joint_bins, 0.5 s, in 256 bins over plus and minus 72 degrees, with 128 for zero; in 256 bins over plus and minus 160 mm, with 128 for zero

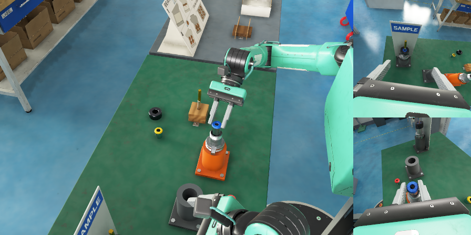R joints 51 40 -46 130 -101 67 -3, 466 -25 221, 16 78 -60, 98 -21 -1, 31. L joints 29 74 10 132 -99 88 30, 486 391 361, 71 -18 -68, -21 -98 3, 110. Torso joints 644. Base. Camera 429 635 943, 17 -66 -73, -97 -23 -2

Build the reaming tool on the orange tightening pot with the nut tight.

122 129 126 127 124 124 124 116 128 128 128 128 128 128 128 255 128 128 128 128
